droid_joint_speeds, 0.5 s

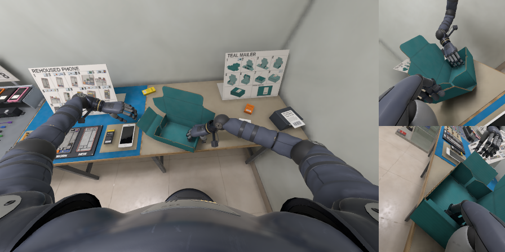R joints 44 33 -76 92 70 -46 -30, 445 -36 839, -2 -1 -100, 18 98 -1, 58, tips 15 10 124, 20 85 125, 4 82 125, -13 83 122, -28 86 109. L joints 44 47 -45 48 124 -87 -106, 527 342 931, 4 -40 -91, -3 91 -41, 57, tips 15 -11 124, 21 -82 125, 4 -83 125, -12 -83 122, -28 -86 109. Torso joints 810. Base. Head 1 57. Camera 116 0 1508, 54 1 -84, 2 -100 0

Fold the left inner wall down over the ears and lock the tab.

[0.00, -0.01, 0.00, -0.01, 0.00, 0.00, -0.01, 0.31, 0.000, 0.000, 0.000, 0.002, -0.008, 0.001, 0.000, 0.003, 0.000, 0.000, 0.000, 0.000, 0.000, 0.000, 0.000, -0.11, -0.04, -0.06, 0.01, 0.08, 0.13, -0.08, 0.41, 0.000, 0.000, 0.000, 0.000, 0.000, 0.000, 0.000, 0.000, 0.000, 0.000, 0.000, 0.000, 0.000, 0.000, 0.000, 0.000, 0.000, 0.000, 0.000, 0.00, 0.00]
